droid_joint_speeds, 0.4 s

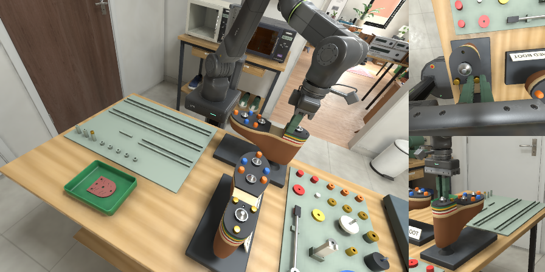R joints -53 34 69 0 76 -37, 438 391 220, 0 0 -100, 100 0 0, 10. Torso joints 412. Base. Camera 982 286 541, -72 -22 -66, -42 89 15

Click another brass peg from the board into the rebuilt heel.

[0.00, 0.01, -0.01, -0.01, 0.01, 0.01, 0.77, 0.001, 0.000, 0.000, 0.000]
